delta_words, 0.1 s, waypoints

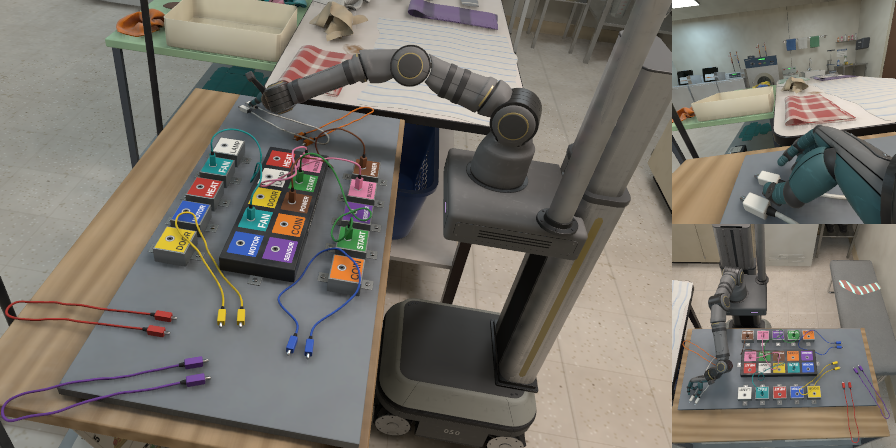R -150 736 1395, -66 62 43, 53 -1 85, 15, tips 13 20 104, 13 58 106, 5 36 62. Base. Camera 780, 6 63 77, 100 -9 0

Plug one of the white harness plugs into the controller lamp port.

R left 7 down 15 away 4 tipnear 1 tipleft 1 close 11t499507500i500490500m500500500 B500499500
